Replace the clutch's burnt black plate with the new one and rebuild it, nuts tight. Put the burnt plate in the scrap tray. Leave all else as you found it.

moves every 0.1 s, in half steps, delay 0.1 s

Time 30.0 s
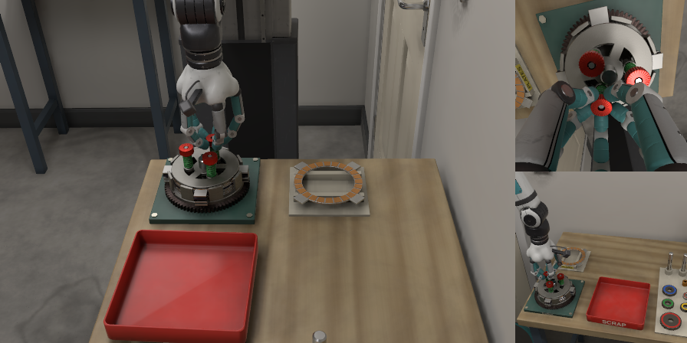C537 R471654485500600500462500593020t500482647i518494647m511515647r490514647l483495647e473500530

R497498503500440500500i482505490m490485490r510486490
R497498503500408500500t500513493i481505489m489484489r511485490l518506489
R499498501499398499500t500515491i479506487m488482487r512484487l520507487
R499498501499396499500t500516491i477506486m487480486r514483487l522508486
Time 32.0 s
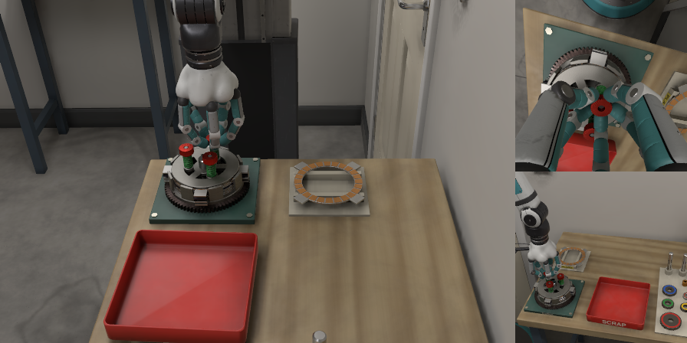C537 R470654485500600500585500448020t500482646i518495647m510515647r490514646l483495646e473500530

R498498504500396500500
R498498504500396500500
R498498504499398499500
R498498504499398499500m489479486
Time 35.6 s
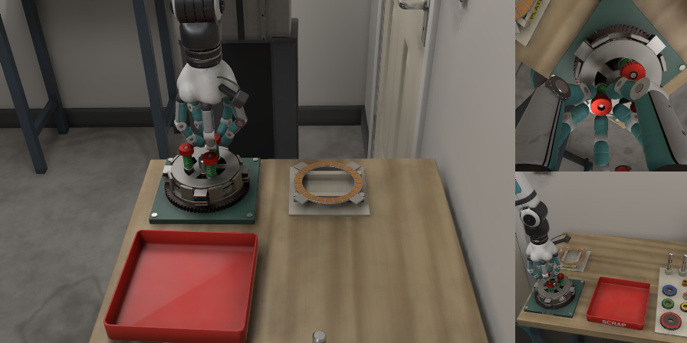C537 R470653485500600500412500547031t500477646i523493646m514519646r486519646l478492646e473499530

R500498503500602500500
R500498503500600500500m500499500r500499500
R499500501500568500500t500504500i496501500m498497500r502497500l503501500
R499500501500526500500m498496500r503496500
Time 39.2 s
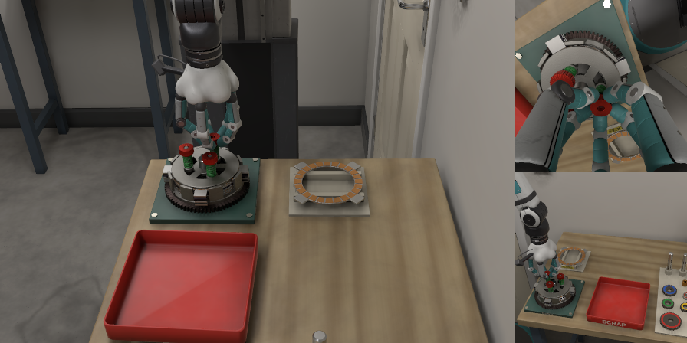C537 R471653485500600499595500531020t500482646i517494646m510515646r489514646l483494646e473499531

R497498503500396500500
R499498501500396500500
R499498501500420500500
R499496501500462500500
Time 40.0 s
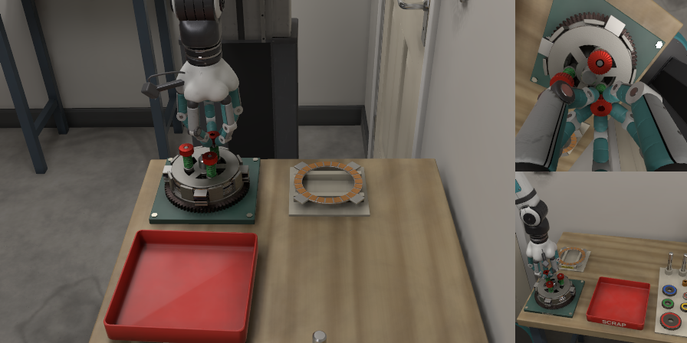C537 R471652485500600500547500588020t500482646i517494646m510515646r489514646l483495646e473499531

hold
hold
R497482503500510500500
R500468503500520500500
R510468496500528500500
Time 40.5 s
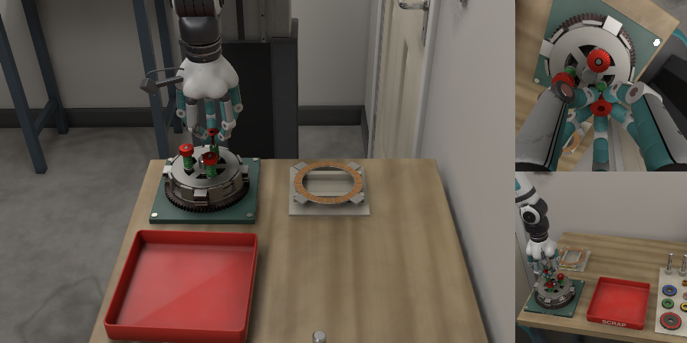C537 R471649485500600500553500585020t500482646i517494646m510514646r489514646l483495646e473497534

R523478487500534500500t499516491l517506490
R530488479500536500500
R535496477500538500500
R546504470500538500500
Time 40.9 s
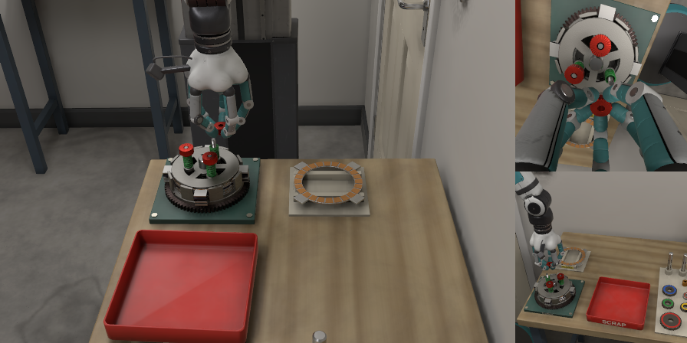C537 R476646481500600500572500570020t500482646i517494646m510514646r489514646l483495646e475496535

R559510464499536499500
R569516457499536499500
R574520453500538500500
R575524452500538500500
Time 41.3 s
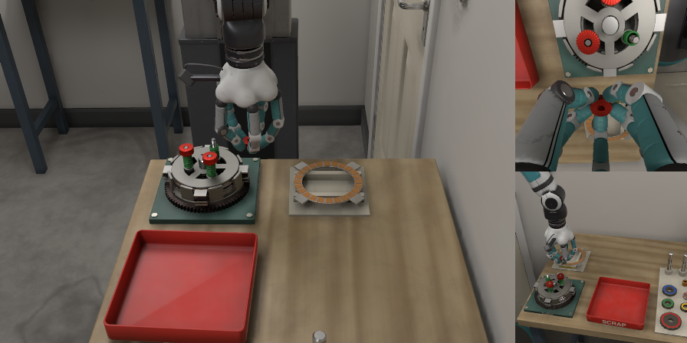C537 R490649472500600500589500547020t500482646i517494646m510514646r489514646l483495646e481500529

R575526452499538499500
R574526451499538499500
R572526452499538499500
R575526452499536499500t499516491i480508487m486478484l516506491
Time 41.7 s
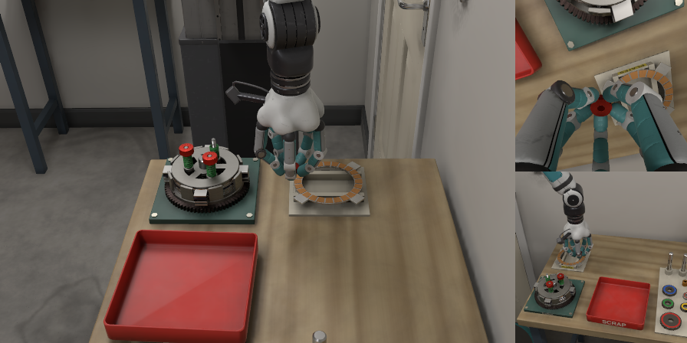C537 R509656459500600500599500515020t500482646i517494646m510514646r489514646l483495646e492512519

R575526452499536499500
R574526453499538499500
R568524456499538499500
R556520464499536499500
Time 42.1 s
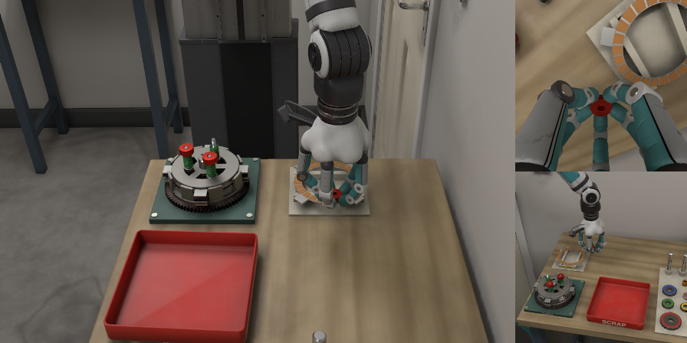C537 R524661449500600500600500490020t500482646i517494646m510514646r489514646l483494646e499521514

R544516471499536499500
R535518477499538499500
R529524482499536499500
R518534490500534500500
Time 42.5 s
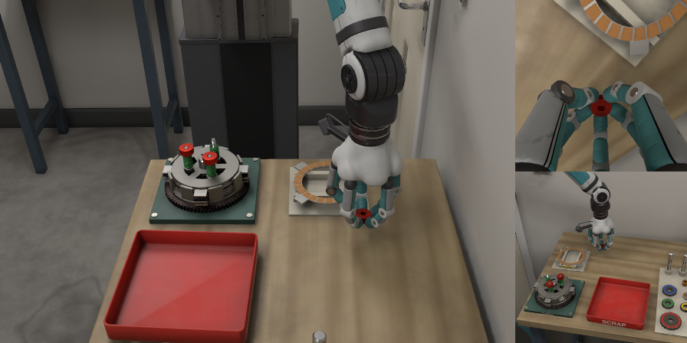C537 R534667442500600500592500460020t500482646i517494646m510514646r489514646l483494646e506532509

R506540498500528500500
R499534501499516499500
R497522503t499512493i484506491m489483488r512486490l512504494
R499510501t500504498i494502497m496494497r504495497l504501498
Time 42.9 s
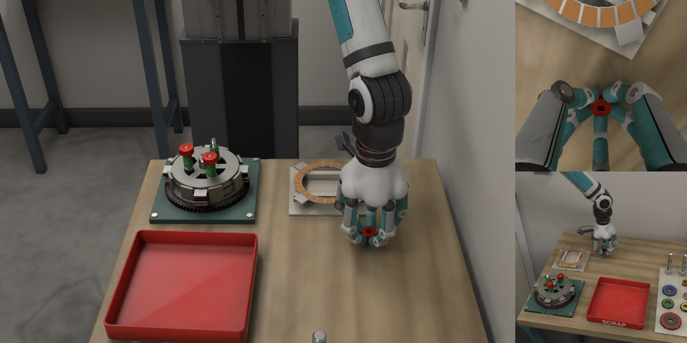C537 R535674442500600500585500447020t500482646i517494646m510514646r489514646l483494646e507537507

Rt500499500i501500500m500501500r500501500l499500500
Rr500501500
Rm501500500r500501500
R499498501500498500500t500499499i500500499m500500499r500500499l499500499
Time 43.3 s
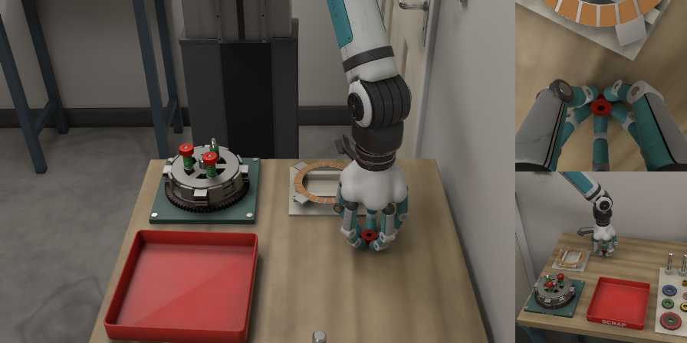C537 R535675442500600500585500448024t500480646i519493647m511516647r488516647l481494647e507538507

Rt500497499i502499499m502502499r499502499l497499499
Ri503499499r498502499
R497496503t500498500i503499500r498502500
Rt500499501r498503501l498499501
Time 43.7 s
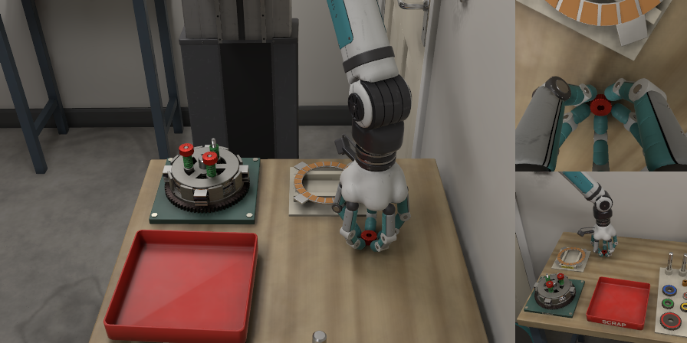C537 R535675442500600500586500448029t500477645i521493646m513518646r487517646l479493646e507538507

Ri501500501m501501501
R499496501500502500500t500499501r500502500
R499480501500510500500
R497464503500520500500
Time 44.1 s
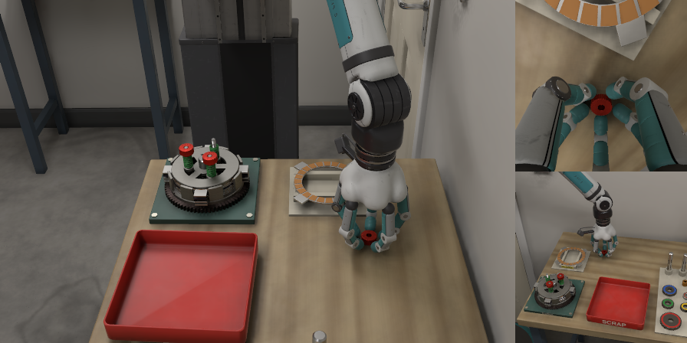C537 R535675442500600500585500447031t500476647i523492646m514519647r486519647l477492647e507538507

R490456506500528500500
R482456510500534500500
R471464512500538500500
R459474520500538500500
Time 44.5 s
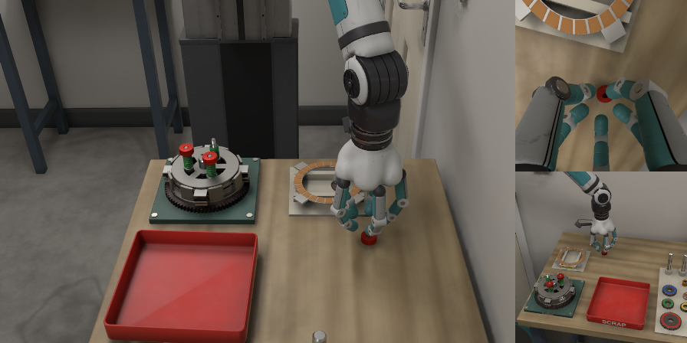C537 R533666443500600500571500429032t500476647i522492647m514519647r486520646l477492647e506531509

R446478527500538500500
R436476530500538500500
R424472535500538500500
R415468540501538499500
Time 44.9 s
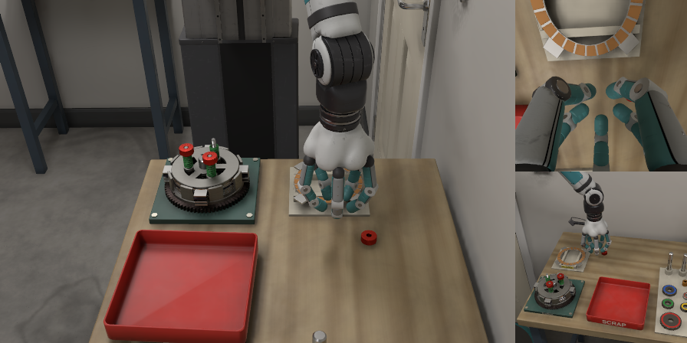C537 R518660449500600499543499410032t500476647i522492647m514519647r486520646l477492647e497520513

R411468541501536499500
R411468541501536501500
R411468541501538501500
R411470541500538500500
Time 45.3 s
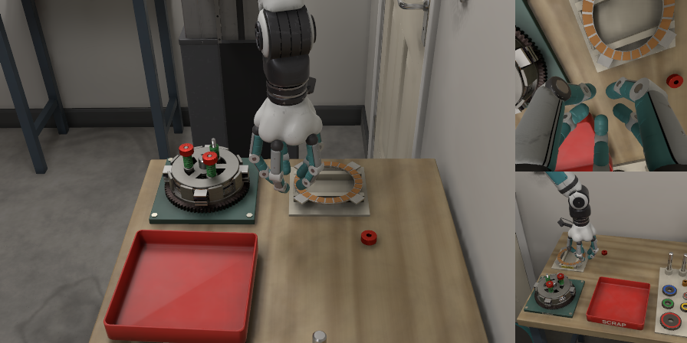C537 R499653459501600500516500401032t500476647i522492647m514519647r486520646l477492647e487510520

R411470541500536500500
R413472540501536501500
R415480540501538501500
R420488539501538501500
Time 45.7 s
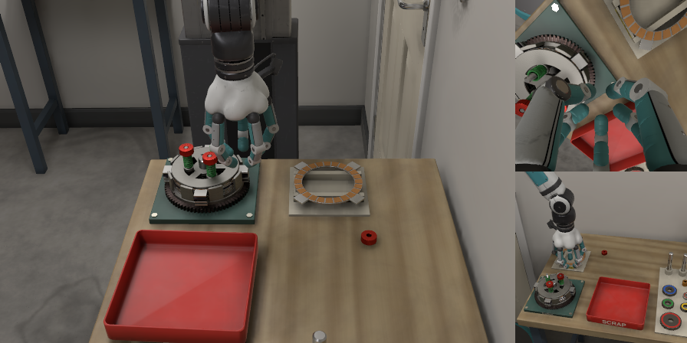C537 R480648467501600500487500401032t500476647i522492647m514519647r486520646l477492647e477502527

R436494530500532500500
R458498519500524500500
R480500510
R493498504501504501500
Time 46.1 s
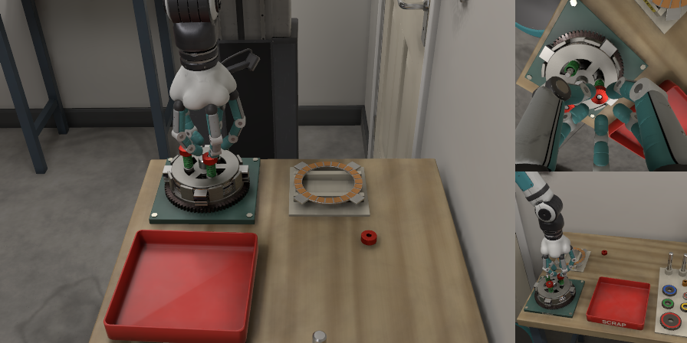C537 R470648472501600500469500405032t500476647i522492647m514519647r486520646l477492647e472500529

hold
hold
R500514503499508501500
R500528503500518500500
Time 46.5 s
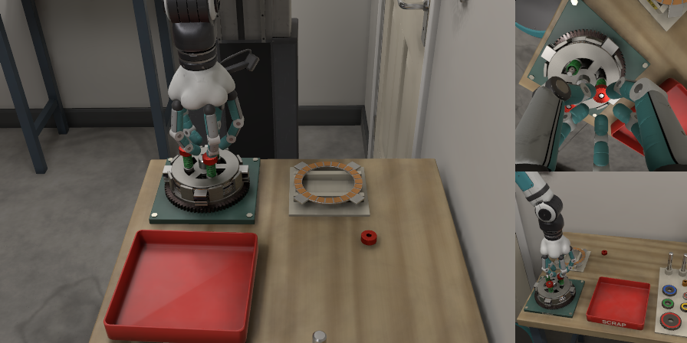C537 R470648472500600500468500405032t500476647i522492647m514519647r486520646l477492647e472500529

R499530501500522500500
R497524500499526499500
R498514504499552499500
R499504501500580500500
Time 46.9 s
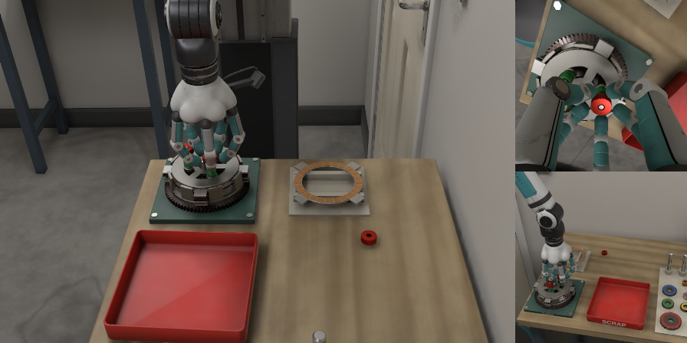C537 R470654472501600500449500414032t500476647i522492647m514519647r486520646l477492647e472504525

R499498501500590500500
R499498501500592500500
R497498503500594500500
R499498501500594500500
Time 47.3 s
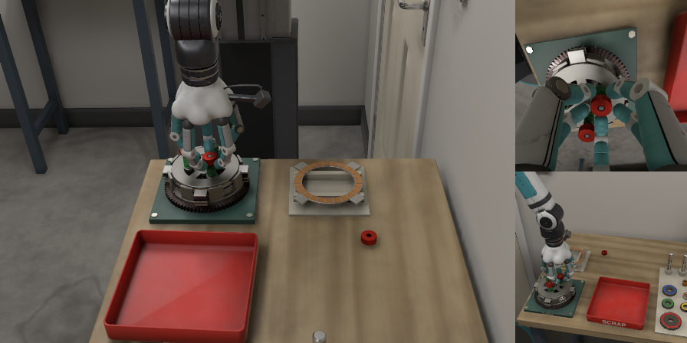C537 R470654472500600500406500466032t500476647i522492647m514519647r486520646l477492647e472504524

R500498503500594500500
R498500504500588500500t500502500i499501500m499498500r499499501l502501500
R497500503500554500500t500505500i495502500m497496500r501497501l505502500
R499498501t500505500m497496500r502496500
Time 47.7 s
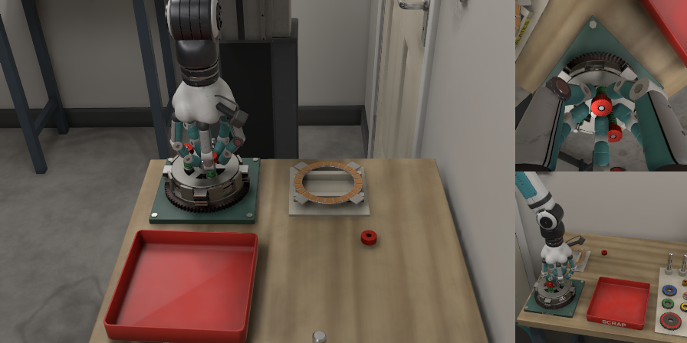C537 R470655472500600500406500533029t500478647i521493647m513518647r487519647l479493647e472504524

Rt500505500i495502500m497496500r503495500l505502500
Rt500500499i499500500m497495500r503495500l505502500
Rm500499500r502498500l501500500
Rt500507497i490503495m494492495r505493495l509503495
Rt500514494i482506490m489485489r510487490l516505490
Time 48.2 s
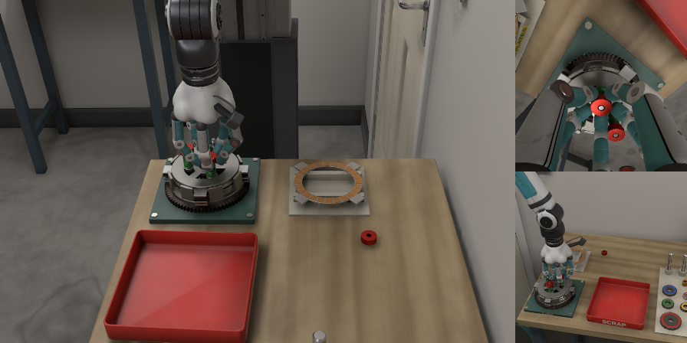C537 R470654472500600500406500534023t500480647i520494647m512516648r489515648l482494648e472504524

Rt500518491i476508485m485480484r513482485l522507485
R499498501499492499500t500516491
R497498503499456499500m487480485
R499498501500418500500r513483487
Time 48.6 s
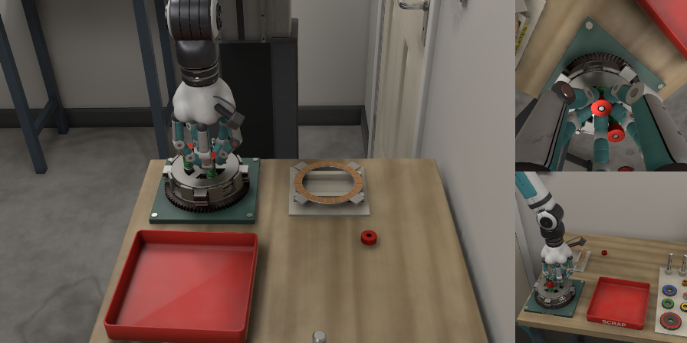C537 R470655472501600500404501527020t500482646i518495646m510515647r489514646l484494646e472504524

R500498503499400501500i478506486m489480486l520509486
R498496504499396501500
R497498503500396500500i478504487m490479486r516485487
R499498501500396500500
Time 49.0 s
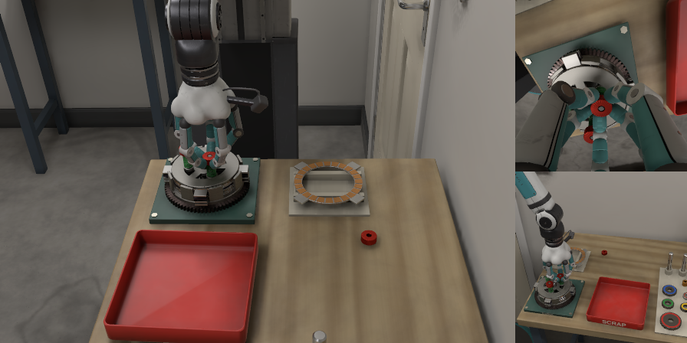C537 R470655472500600499407500463020t500482646i518496646m509516647r488513646l484494646e472504525

R499496501500396500500
R499498501500396500500
R500498503500396500500
R500498503499396501500
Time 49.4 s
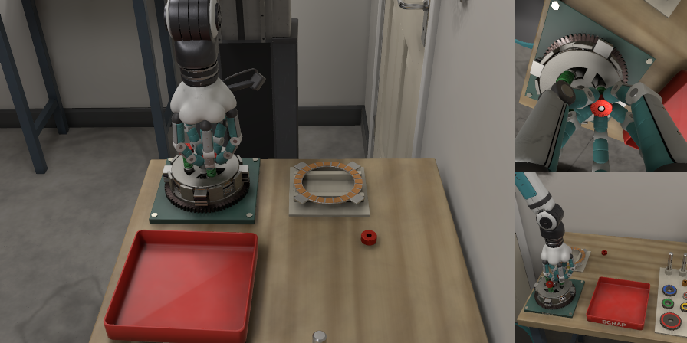C537 R470655472501600500461500408020t500482646i517495646m510515647r489514646l483494646e472504524

R500498503499396501500
R500498503500396500500i478506486m489479486l520508487
R500498503500396500500
R500498503500396500500
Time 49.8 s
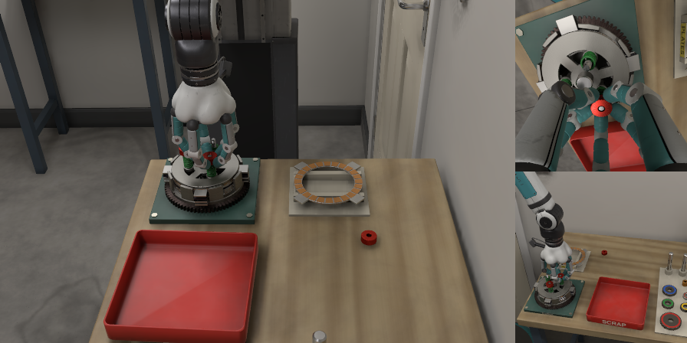C537 R470655472500600500547500412020t500482646i517494646m510515647r490514646l483495646e472504524

R500498503500398500500
R500498503500398500500
R498498504500396500500
R498498504500396500500
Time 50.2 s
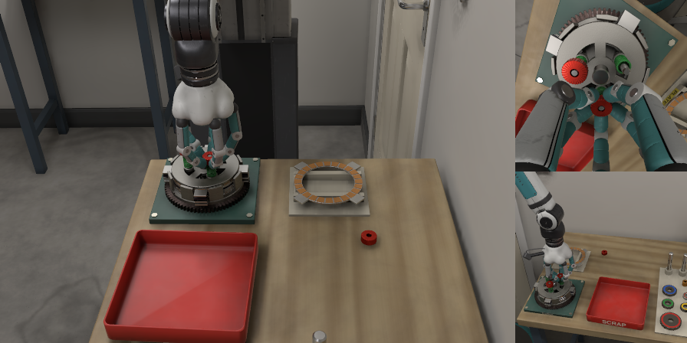C537 R470654472500600500596500471020t500482646i517494646m510515647r490514646l483495646e472504524

R498498504500396500500
R498498504499396499500
R498498504499398499500
R498498504500398500500
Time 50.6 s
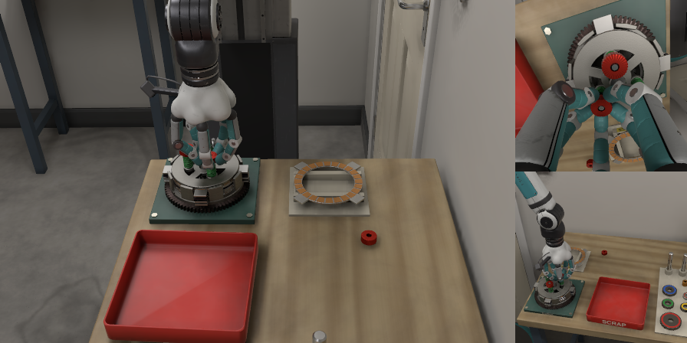C537 R470654472501600500588500548020t500482646i517494646m510515647r490514646l483495646e472504524

R498498504499400501500t500512494i482506489m491483489r511486490l517506490
R498498504500436500500t500505498i493502497m496493497r504495497l507502497
R498498504500476500500t500499500i500499500m500501500r500501500l499500500
Rr500501500
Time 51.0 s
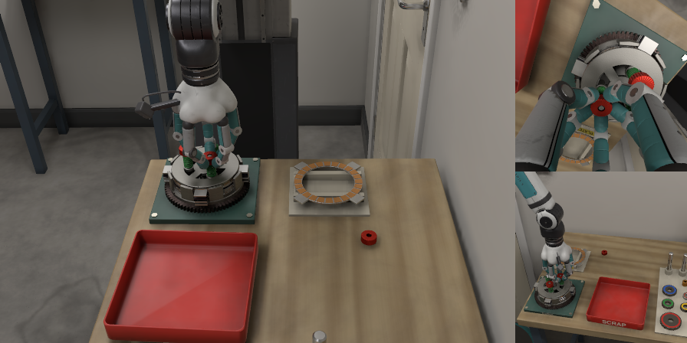C537 R470654472500600500547500588021t500482647i518494647m511515647r489515646l483494647e472504525

R497498503500504500500i500500499m501500499
R497498503500540500500t500500499i500500499m501500499r500501499l500501499
R499498501499580499500t500498499i502500499m502502499r499502499l498500499
R499498501499600499500t500497499i503499500m502503500r498503499l498499499
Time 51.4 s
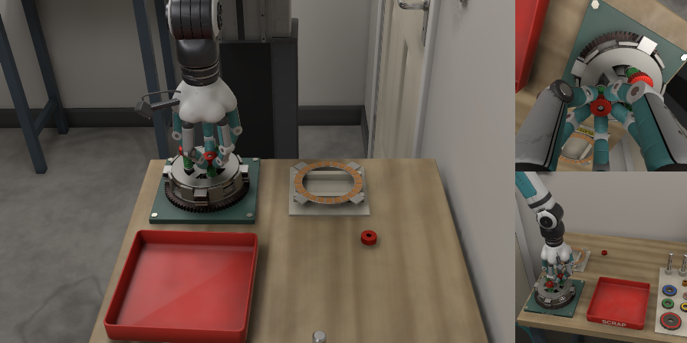C537 R470654472500600500557500582024t500480647i519493647m511516647r489516646l481495647e472504525

R499498501501604499500r498502500
R499498501501604499500t500499500
R499498501500604500500t500500501i501500500l499499501
R499498501500604500500t500500501
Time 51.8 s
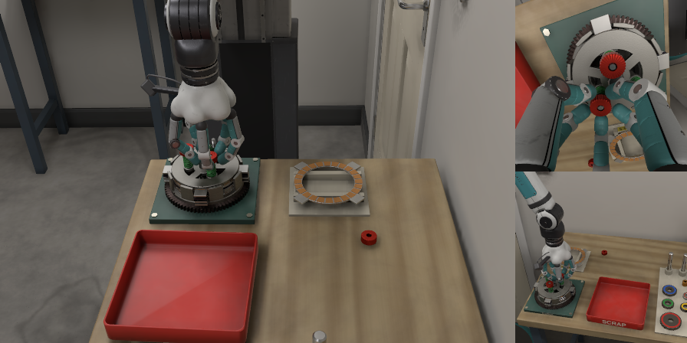C537 R470654472500600500600500508030t500477646i522493646m513519647r487518646l479494646e472504525

R499498501500604500500r500500501
R497498503500604500500
R500498503500604500500
R499498501500604500500
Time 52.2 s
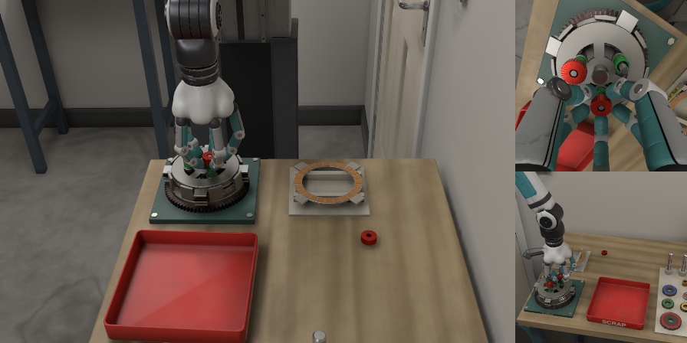C537 R470654472500600500576500435030t500477647i522493646m513519647r486519647l478493647e472504525

R499500501500604500500t500499500
R497500503500604500500
R499498501500604500500
R499498501499604499500
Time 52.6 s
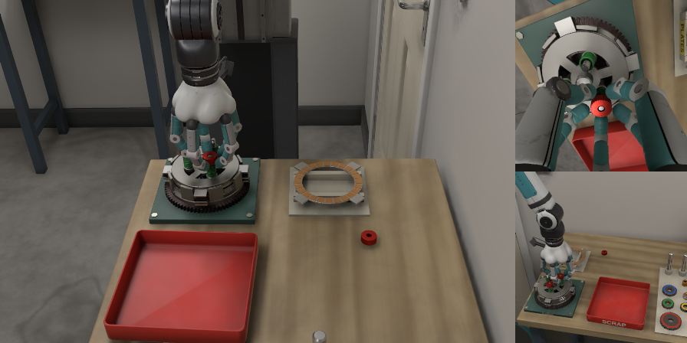C537 R470654472500600500506500400031t500476647i522493646m513519647r487519647l478493647e472504524

R500498503499604499500
R498498504501604499500l499499500
R497498503500604500500
R499498501500604500500
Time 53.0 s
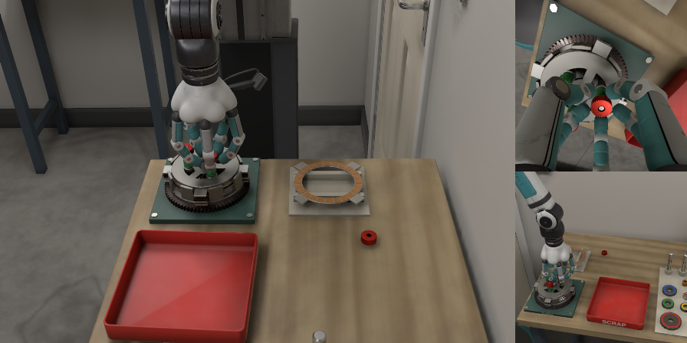C537 R470654472500600500433500426031t500476647i522493646m513519647r487519647l478493647e472504525

R499498501500604500500
R499498501500604500500
R499498501499604499500
R500498503499604499500
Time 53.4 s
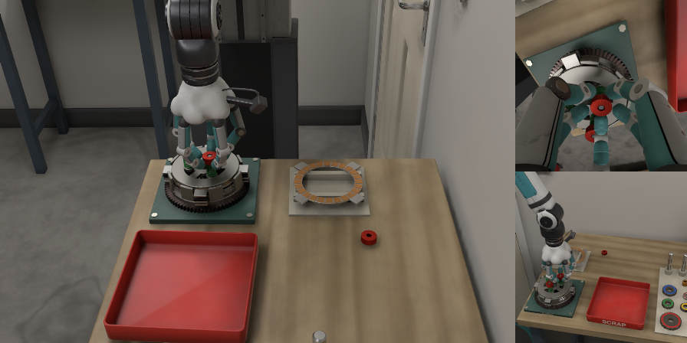C537 R470654472500600500400500496031t500476647i522493646m513519647r487518647l477492647e472504525

R498500504500604500500r499501500
R497500503500604500500
R499498501500604500500
R499498501500602500500t500501500r500499500
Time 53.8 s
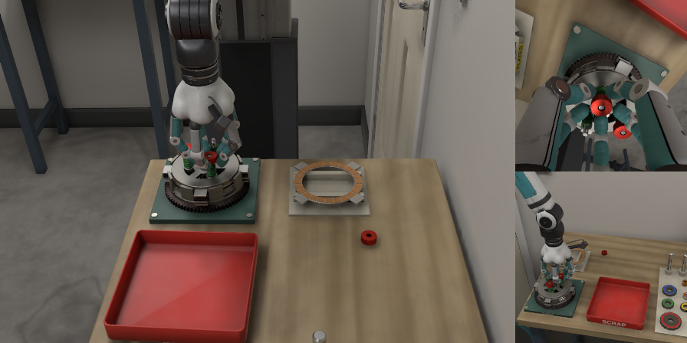C537 R470654472500600500421500561031t500476647i522493646m513519647r486519647l477492647e472504525

R499498501500576500500t500504500i497501500m498497500r503496500l504501500
R499498501500534500500t500505500i496502500m497496500l505502500
Rt500505500r503496500
Rt500505500i495502500m497496500r503495500l505502500
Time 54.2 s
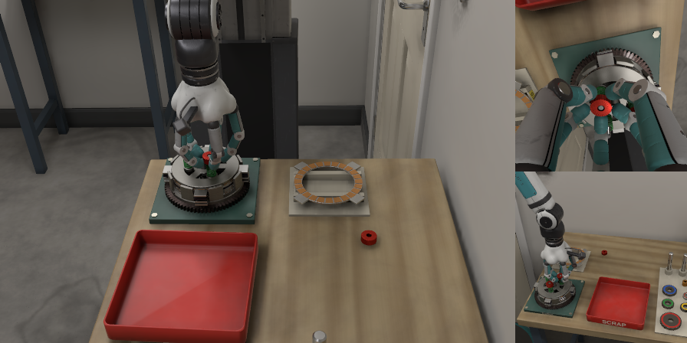C537 R470654472500600500464500593025t500480647i520494647m512516647r488516647l480493647e472504525

R498498504500498500500t500500499i495501500m500499500r501499500l501500500
Rt500505497i494502497m496494496r505494496l507502496
Rt500511493i486504491m491487491r510487490l515505491
R499500501t500515492i481506488m488484488r512483488l519507488
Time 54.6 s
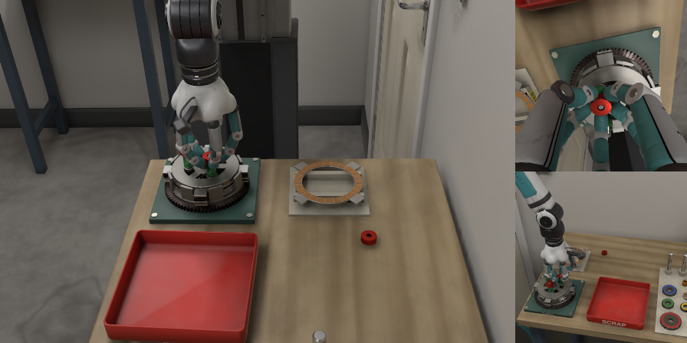C537 R470654472500600500463500593023t500480647i518494648m511515647r489515648l482493647e472504525

Ri481506488r512484488
R499498501500472500500l519507489
R499498501500430500500t500514492r512484488l519507488
R500496503499404499500i481506488m488484488r513483487
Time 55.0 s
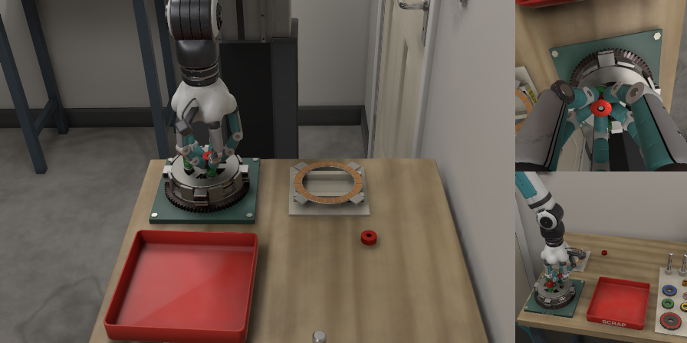C537 R470654472500600500448500586020t500482646i517494646m511514646r489514646l483494646e472504524

R500496503499396499500t500515492i480507487m487483487r513482486l520508487
R497498503500396500500
R499498501500396500500
R500496503500396500500
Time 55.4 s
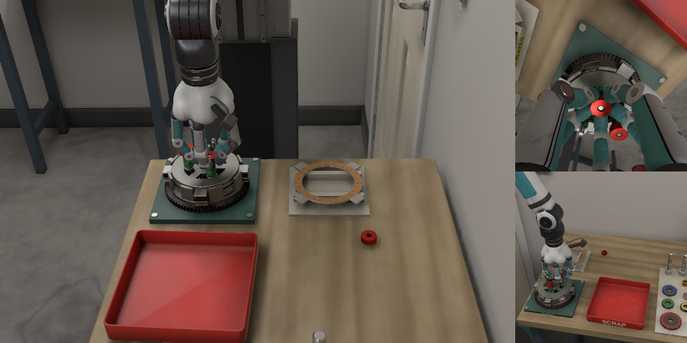C537 R470654472500600500403500524020t500482646i517495646m511514646r489514646l483494646e472504524

R498498504500396500500
R498498504500396500500
R498498504500396500500
R498498504500396500500
